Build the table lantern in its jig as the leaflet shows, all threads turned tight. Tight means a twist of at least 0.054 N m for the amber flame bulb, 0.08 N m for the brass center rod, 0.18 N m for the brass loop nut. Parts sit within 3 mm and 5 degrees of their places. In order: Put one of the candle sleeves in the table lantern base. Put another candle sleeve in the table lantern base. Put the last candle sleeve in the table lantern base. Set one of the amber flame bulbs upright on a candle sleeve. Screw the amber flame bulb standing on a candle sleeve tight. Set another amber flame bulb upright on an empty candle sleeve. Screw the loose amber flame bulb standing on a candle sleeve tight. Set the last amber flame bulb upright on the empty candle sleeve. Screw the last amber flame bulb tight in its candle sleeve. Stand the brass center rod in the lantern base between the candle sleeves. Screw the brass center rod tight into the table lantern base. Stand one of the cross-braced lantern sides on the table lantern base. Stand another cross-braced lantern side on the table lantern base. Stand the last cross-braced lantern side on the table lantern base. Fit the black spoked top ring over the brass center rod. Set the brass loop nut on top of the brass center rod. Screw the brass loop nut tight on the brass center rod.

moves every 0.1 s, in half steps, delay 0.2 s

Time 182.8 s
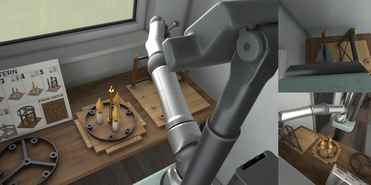C542 R567690553550582529551499414008e536640445

R474454447
R452466428
R439480422e416434432
R428490425e421452433
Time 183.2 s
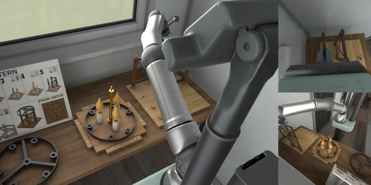C542 R562680543549582530552500414008e524625436

R424494430e432462434
R424498432e439468437
R420500433e445474438
R419500435e449478437
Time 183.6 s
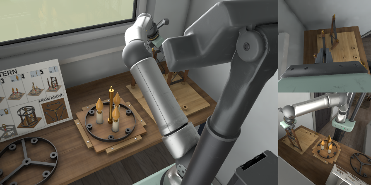C542 R546679527549582529552499414008e508616421

R421500435e453482439
R421500435e458484438
R421500433e460488438
R419500435e462490439
